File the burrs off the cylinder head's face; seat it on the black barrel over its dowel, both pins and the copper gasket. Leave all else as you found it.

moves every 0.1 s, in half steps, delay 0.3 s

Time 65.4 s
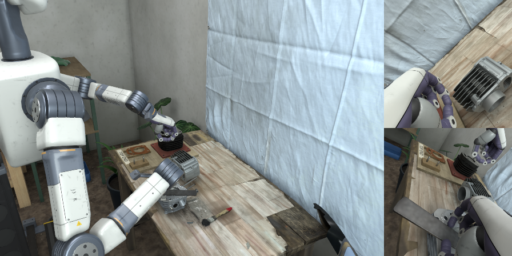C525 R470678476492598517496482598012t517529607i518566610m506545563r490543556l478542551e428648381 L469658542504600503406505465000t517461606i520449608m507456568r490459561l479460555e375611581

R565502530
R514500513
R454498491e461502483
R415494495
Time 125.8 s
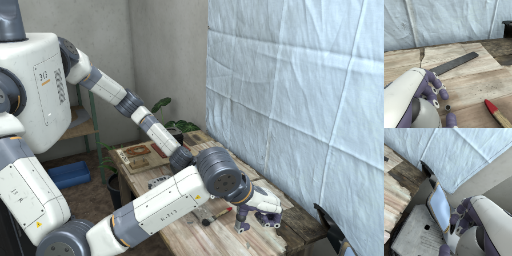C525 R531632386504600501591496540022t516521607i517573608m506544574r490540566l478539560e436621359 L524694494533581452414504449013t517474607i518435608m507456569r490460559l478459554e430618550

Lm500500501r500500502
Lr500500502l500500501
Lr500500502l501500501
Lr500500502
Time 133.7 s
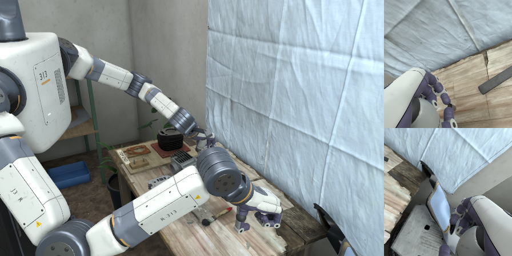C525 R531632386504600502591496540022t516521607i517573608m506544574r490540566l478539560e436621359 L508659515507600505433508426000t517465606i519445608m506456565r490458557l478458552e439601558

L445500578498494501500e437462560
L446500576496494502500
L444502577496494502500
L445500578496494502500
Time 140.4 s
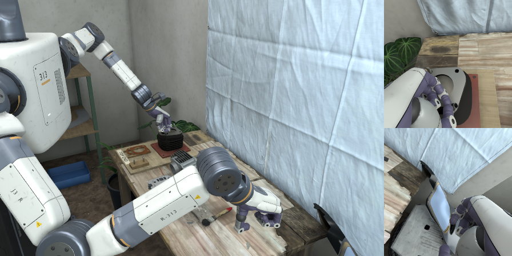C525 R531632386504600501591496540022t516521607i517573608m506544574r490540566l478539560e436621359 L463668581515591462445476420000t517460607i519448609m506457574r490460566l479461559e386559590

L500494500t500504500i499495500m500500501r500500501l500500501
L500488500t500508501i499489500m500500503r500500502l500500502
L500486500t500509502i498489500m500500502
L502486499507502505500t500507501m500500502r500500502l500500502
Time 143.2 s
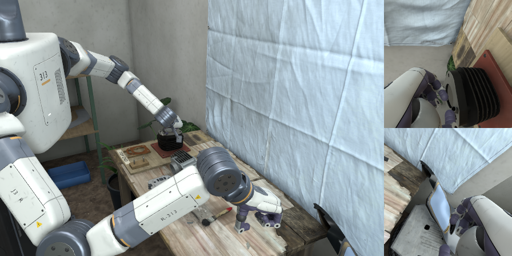C525 R531632386504600501591496540022t516521607i517573608m506544574r490540566l478539560e436621359 L466666579453572552427502431008t518470606i518437608m507457574r490460566l479461559e411591581

L496508502
L491514505
L491514505
L494510506
hold
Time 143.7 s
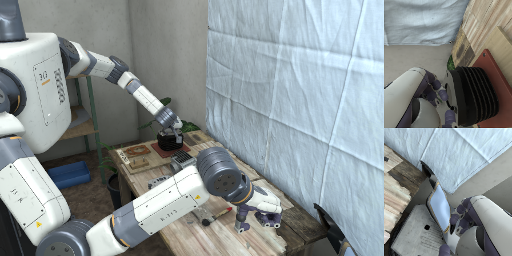C525 R531632386504600501591496540022t516521607i517573608m506544574r490540566l478539560e436621359 L466667579453572551428502431008t518470606i518437608m507457574r490460566l479461559e412591580

L498502501
hold
hold
Lt500495500i501505500
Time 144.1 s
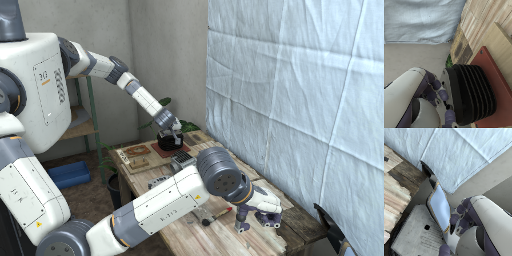C525 R531632386504600501591496540022t516521607i517573608m506544574r490540566l478539560e436621359 L465668580453572551428502431008t518470606i518437608m507457574r490460566l479461559e411592580

L498500501
hold
Lt500498500i500505500
Li500505500
Lt500503500i500505500
Lt500502499i500501499
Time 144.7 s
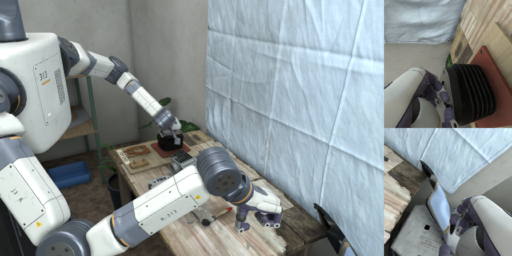C525 R531632386504600501591496540022t516521607i517573608m506544574r490540566l478539560e436621359 L465668580453572551428502431001t518465607i519441608m507457574r490460566l479461559e411592581

Lt500498498i500501498m500500498r500500499l500500499
Li500502499m500500497r500500497l500500497
Lm500500497
Lt500497501i500503501m500500502r500500501l500500501
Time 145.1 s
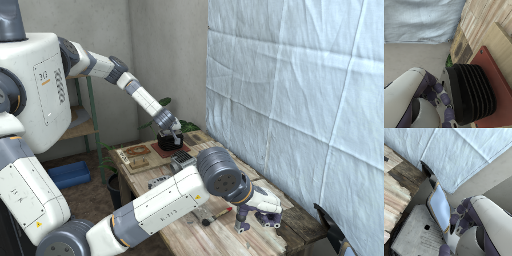C525 R531632386504600501591496540022t516521607i517573608m506544574r490540566l478539560e436621359 L465668580453572551428502431000t518467606i519446608m507457574r490460566l479461559e411592581

Lt500496502
hold
Lt500496500
Lt500499499i500502499
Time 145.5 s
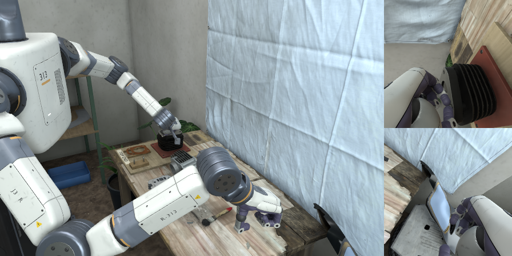C525 R531632386504600501591496540022t516521607i517573608m506544574r490540566l478539560e436621359 L465668580453572551428502431000t518463605i519447607m507457572r490460563l478461557e411592581

Lt500499498m500500498r500499498l501500499
L500500500t500498498i501504498m500500497r500500497l501500497
L502498499m500500497
L503496496m500500497r500500497
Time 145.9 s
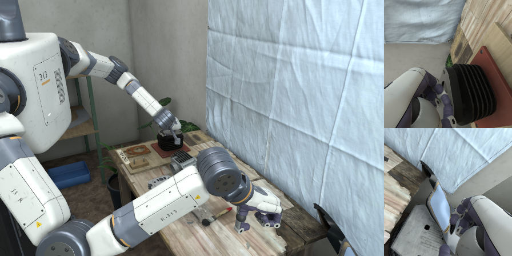C525 R531632386504600501591496540022t516521607i517573608m506544574r490540566l478539560e436621359 L465668580453572551428502431000t518461607i519448608m507457574r490460566l478461559e411592581

L506490494m500500497l500499498
L507482492
L508480493494498494500r500499499
L504486498488494482500
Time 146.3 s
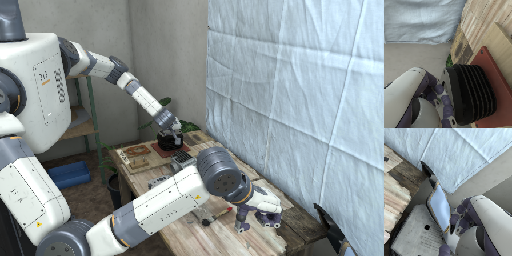C525 R531632386504600501591496540022t516521607i517573608m506544574r490540566l478539560e436621359 L465668580453572551428502431000t517461606i520449608m507457571r490460563l479461556e411592581

L497490504480490472500
L493492504476490470500
L494494506477490471500
L494494506479490470500
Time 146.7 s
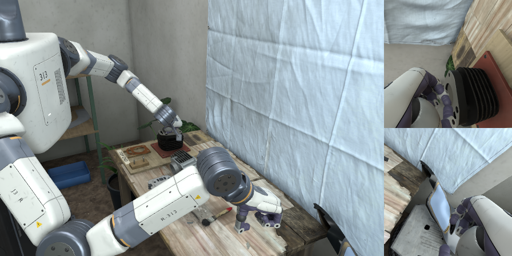C525 R531632386504600501591496540022t516521607i517573608m506544574r490540566l478539560e436621359 L466665579456576548429503430000t517461606i520449608m507457569r490459561l479460555e410590582

L493494508479490470500
L490496508477490471500
L490498510476490470500
L488500511478490469500
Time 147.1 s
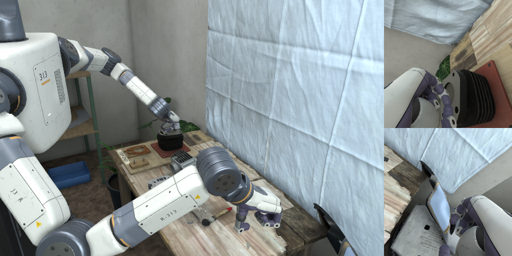C525 R531632386504600502591496540022t516521607i517573608m506544574r490540566l478539560e436621359 L466664579471590532435506424000t517461606i520449608m507457569r490459561l479460555e402583586

L486502512479490470500
L486502512477490471500
L490500510483492477500
L494498506491496489500
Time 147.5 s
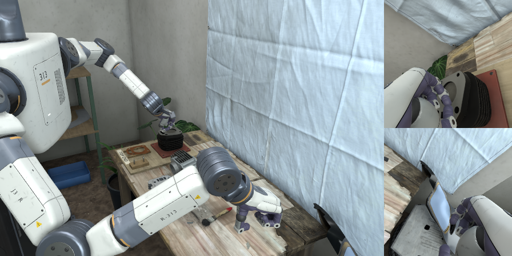C525 R531632386504600502591496540022t516521607i517573608m506544574r490540566l478539560e436621359 L464664580489598517442507419000t517461606i520449608m507457569r490459561l479460555e395573589

hold
hold
L502502499500502500500
L502502499496506500500
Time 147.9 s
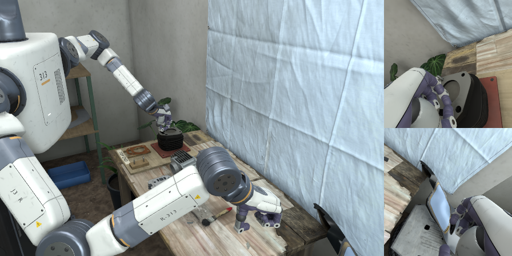C525 R531632386504600501591496540022t516521607i517573608m506544574r490540566l478539560e436621359 L463664582503600505447506415000t517461606i520449608m507457569r490459561l479460555e391566590

L503502496492512502500
L504500498488516502500
L505500497484518504500
L505500497481520503500
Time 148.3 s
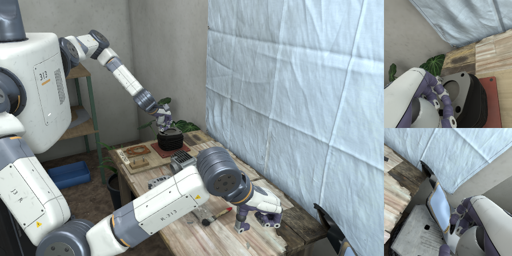C525 R531632386504600501591496540022t516521607i517573608m506544574r490540566l478539560e436621359 L463664582504600504446505416000t517461606i520449608m507457569r490459561l479460555e390566590

L506500494481524503500
L504500495481526503500
L506502494479526503500
L506502494477526504500
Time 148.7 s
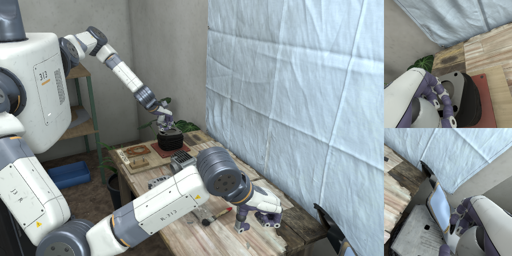C525 R531632386504600501591496540022t516521607i517573608m506544574r490540566l478539560e436621359 L464665580501600493436495423000t517461606i520449608m507457569r490459561l479460555e389562590

L507502496477526504500
L507500496479526503500
L505502497479526503500
L504502500480526504500
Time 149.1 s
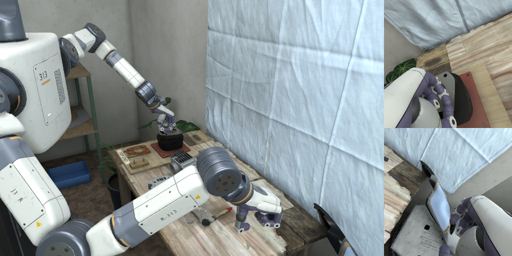C525 R531632386504600501591496540022t516521607i517573608m506544574r490540566l478539560e436621359 L465665579496598479424483437000t517461606i520449608m507457569r490459561l479460555e387559590

L503502501481524503500
L504500503483522502500
L503502501483522502500
L503502501485520502500
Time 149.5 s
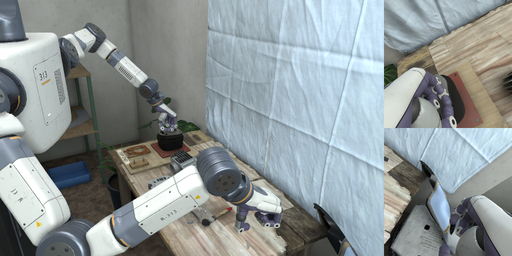C525 R531632386504600501591496540022t516521607i517573608m506544574r490540566l478539560e436621359 L466665578489593466415473455000t517461606i520449608m507457569r490459561l479460555e388560590

L502502499488516502500
L500500500492508502500
L499500498496504500500
hold
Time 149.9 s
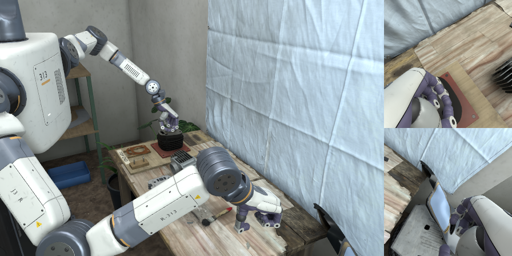C525 R531632386504600501591496540022t516521607i517573608m506544574r490540566l478539560e436621359 L466665578482589458410468471000t517461606i520449608m507457569r490459561l479460555e389563590

L500500500
hold
L501500502498500501500
L499502503493502499500
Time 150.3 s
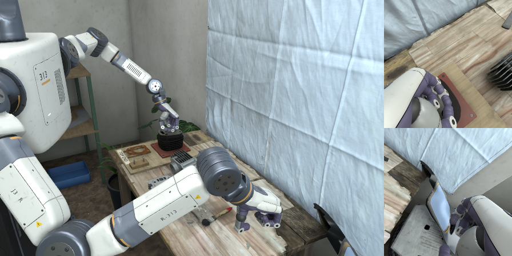C525 R531632386504600501591496540022t516521607i517573608m506544574r490540566l478539560e436621359 L466665578480587456409467476000t517461606i520449608m507457569r490459561l479460555e390564590

L497504506488502500500
L495506507486502499500
L496504509484502500500
L496506509483504498500
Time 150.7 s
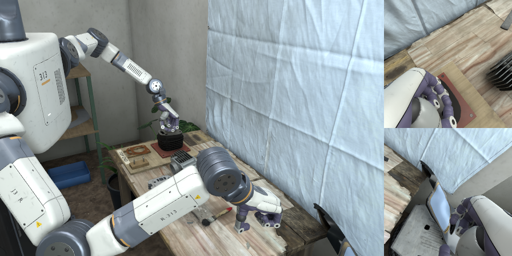C525 R531632386504600501591496540022t516521607i517573608m506544574r490540566l478539560e436621359 L466665578479586453409466478000t517461606i520449608m507457569r490459561l479460555e390564590

L498506508485504497500
L498506505487502498500
L500502504491500500500
L499502503
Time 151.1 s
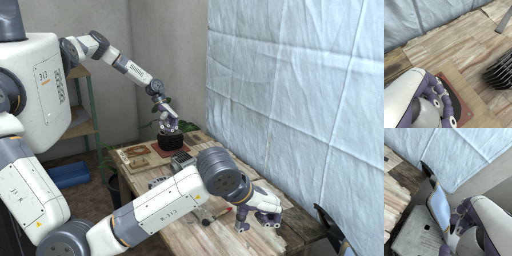C525 R531632386504600501591496540022t516521607i517573608m506544574r490540566l478539560e436621359 L465666579479581445408465483000t517461606i520449608m507457569r490459561l479460555e391567590

L499502503497500499500
hold
hold
hold
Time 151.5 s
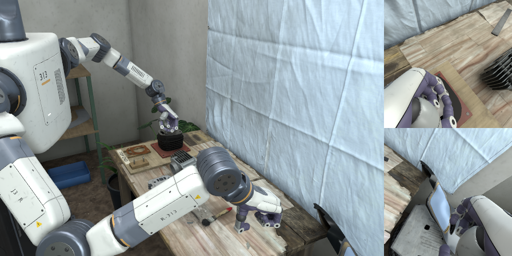C525 R531632386504600501591496540022t516521607i517573608m506544574r490540566l478539560e436621359 L465667580479577440408464486000t517461606i520449608m507457569r490459561l479460555e392570590

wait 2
L498502501
L498504501
hold
L500504500
L500504500
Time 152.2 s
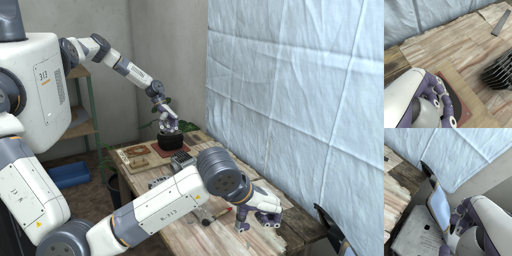C525 R531632386504600501591496540022t516521607i517573608m506544574r490540566l478539560e436621359 L465667580479577440408465486000t517461606i520449608m507457569r490459561l479460555e392570590

L500504500
hold
hold
hold
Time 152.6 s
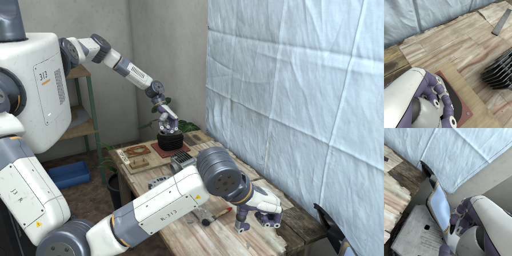C525 R531632386504600501591496540022t516521607i517573608m506544574r490540566l478539560e436621359 L465668580479577440408464486000t517461606i520449608m507457569r490459561l479460555e392570590

hold
hold
L502502499
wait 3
Lt500499500i499499500m500500502r500500502l500500502
Lt500501500i499498500m500500504r500501503
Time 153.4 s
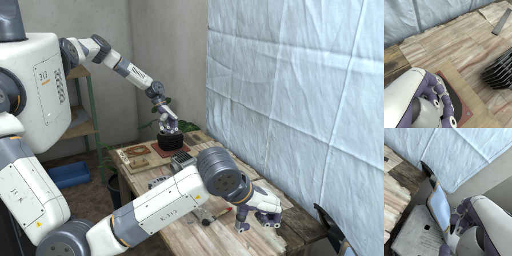C525 R531632386504600501591496540022t516521607i517573608m506544574r490540566l478539560e436621359 L465668580479577440408464486000t517461606i520449608m507457569r490459561l479460555e392571590

Lt500508501i498489500m499500504r500501504
Lt500506500r500500502l500500502
Lt500505500m500500502r500500502
hold
Ll500501501
Li499498501l501501502
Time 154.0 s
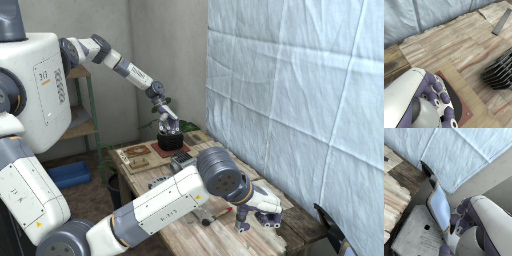C525 R531632386504600501591496540022t516521607i517573608m506544574r490540566l478539560e436621359 L465668580479577440408464486002t517466607i518442607m506457573r491460564l478460557e392571590

hold
L501500502i499497501
L501498502
L501496502
L500494500
L500490500i500501500
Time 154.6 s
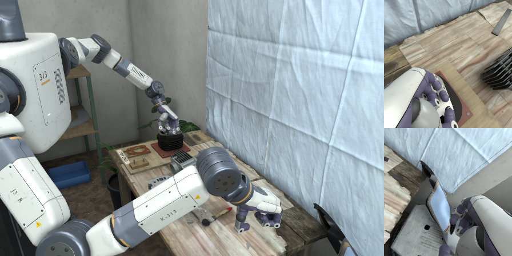C525 R531632386504600501591496540022t516521607i517573608m506544574r490540566l478539560e436621359 L465668580479577440407465486005t517468606i518438608m507457574r491460566l479461560e392571590

L500486500
L500486500
L500490500
hold
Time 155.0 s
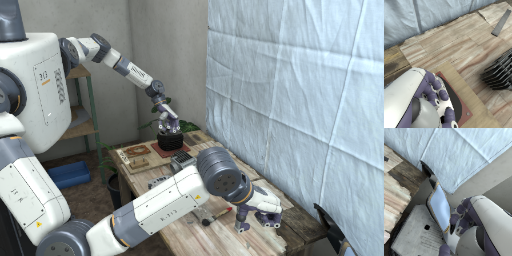C525 R531632386504600501591496540022t516521607i517573608m506544574r490540566l478539560e436621359 L465667581479577440408464486006t517468606i518437608m507457574r491460566l479461560e392570590

hold
hold
L499500498510490501500
L497500499522480502500
L495498498528474501500
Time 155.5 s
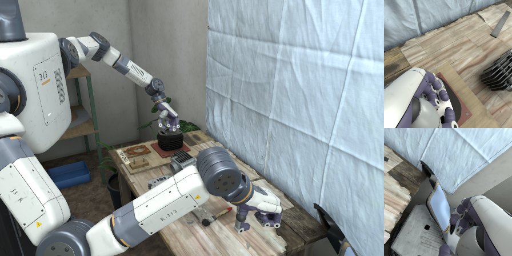C525 R531632386504600501591496540022t516521607i517573608m506544574r490540566l478539560e436621359 L465665581479577440408464486005t517468606i518438608m507457574r491460566l479461560e391568590

L496498497527474499500
L496500497524476498500
L499500498520480498500
L499500498518482499500
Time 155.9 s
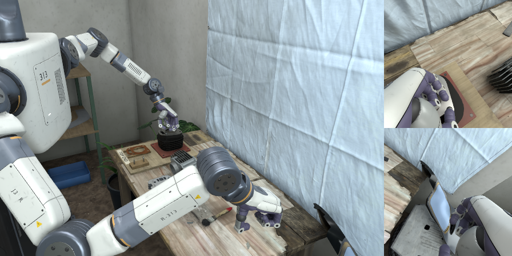C525 R531632386504600501591496540022t516521607i517573608m506544574r490540566l478539560e436621359 L465665581485584447410466472005t517468606i518438608m507457574r491460566l479461560e389563590

L499500498518482499500
L498500496518482499500
L499500498521480500500
L499500498523476501500
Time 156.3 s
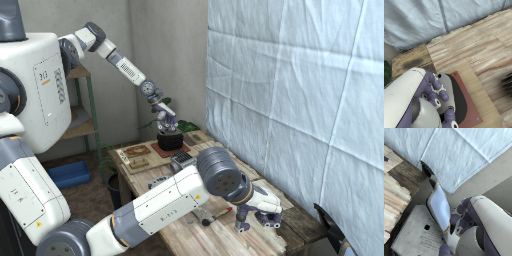C525 R531632386504600501591496540022t516521607i517573608m506544574r490540566l478539560e436621359 L464665581493591459415472455005t517468606i518438608m507457574r491460566l479461560e388558590

L500500500527474499500
L500500500528474496500
L500500500528474496500
L499502498527472499500
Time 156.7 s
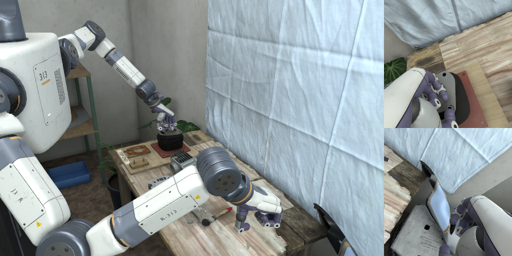C525 R531632386504600501591496540022t516521607i517573608m506544574r490540566l478539560e436621359 L464666580497596471423479440005t517468606i518438608m507457574r491460566l479461560e387557590

L498502496527472499500
L498502496527474499500
L499502498523478501500
L499500498514486501500
